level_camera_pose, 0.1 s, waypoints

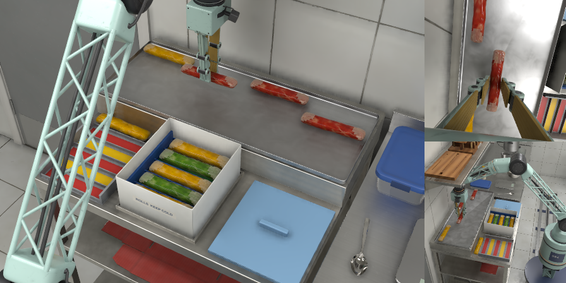R -10 1053 1412, 0 100 0, -48 -1 -88, 34. Base. Camera 1209, 0 69 72, 100 0 0
R497763603500600500452499412034 B500500500

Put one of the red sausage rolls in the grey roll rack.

R486761597500600500452500412033
